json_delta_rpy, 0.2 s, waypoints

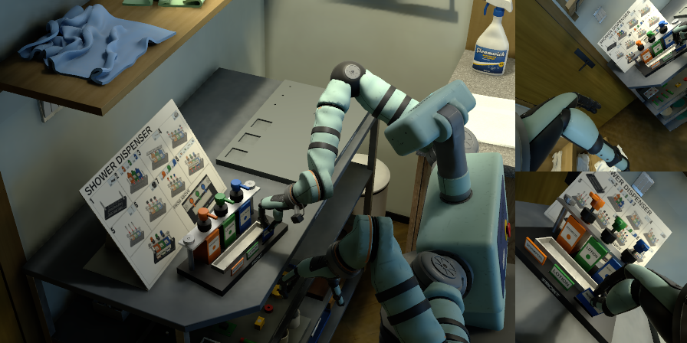R 515 -40 61, 13 5 -99, 97 -24 11, 0, tips 13 34 103, 18 43 104, 3 42 105. L 301 384 315, 0 0 -100, -100 0 0, 81, tips 13 10 103, 18 -89 104, 3 -90 105. Base. Camera 102 1301 1329, 24 -75 -61, -96 -29 -2

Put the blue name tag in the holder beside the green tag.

{"right": {"position": {"x": 0.2, "y": 0.0, "z": -0.8}, "rotation": {"roll": 0.1, "pitch": 0.3, "yaw": 0.0}, "thumb": {"thumb_x": 3.6, "thumb_y": 30.1, "thumb_z": -17.4}, "index": {"index_x": -1.7, "index_y": -19.4, "index_z": -10.3}, "middle": {"middle_x": 2.0, "middle_y": -12.7, "middle_z": -7.8}}, "left": {"position": {"x": 0.1, "y": -0.2, "z": 0.0}}}
